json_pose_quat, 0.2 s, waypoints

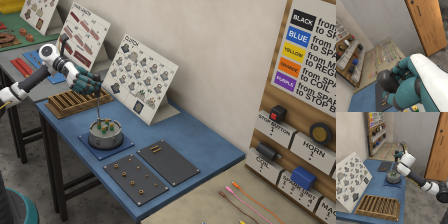R 526 -389 1148, 80 -45 -39, -47 -88 5, 25, tips 15 26 124, 21 66 125, 4 67 125, -12 64 121, -28 64 109. Base. Camera 63 -1514 1852, 48 67 -57, 84 -54 7
{"arm": {"position": [0.526, -0.389, 1.148], "rotation": [0.157, 0.812, -0.189, 0.530], "gripper": 0.025, "thumb": [0.015, 0.026, 0.124], "index": [0.021, 0.066, 0.125], "middle": [0.004, 0.067, 0.125], "ring": [-0.012, 0.064, 0.121], "little": [-0.028, 0.064, 0.109]}, "base": [0.000, 0.000, 0.000]}

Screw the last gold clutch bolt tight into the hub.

{"arm": {"position": [0.526, -0.390, 1.150], "rotation": [0.143, 0.816, -0.170, 0.533], "gripper": 0.011, "thumb": [0.016, 0.053, 0.115], "index": [0.021, 0.049, 0.119], "middle": [0.005, 0.057, 0.121], "ring": [-0.012, 0.058, 0.119], "little": [-0.027, 0.064, 0.109]}, "base": [0.000, 0.001, -0.001]}
